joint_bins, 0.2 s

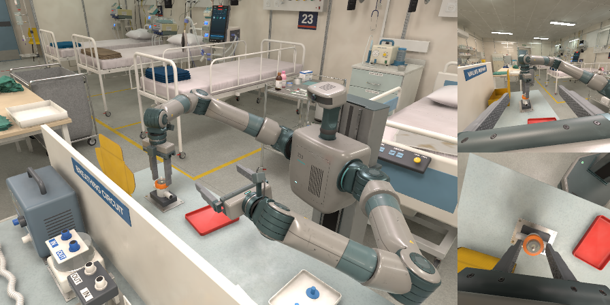R joints -60 143 72 82 -67 94 -163, 662 -273 100, 0 0 -100, -42 91 0, 62. L joints 92 51 -70 96 -21 51 -50, 604 97 280, -1 -100 -7, -99 0 15, 128. Torso joints 462. Base. Camera 996 792 755, -47 -77 -44, -86 52 1

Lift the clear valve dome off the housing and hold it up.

128 128 128 128 128 128 128 124 128 128 128 128 128 128 128 255 128 128 128 128
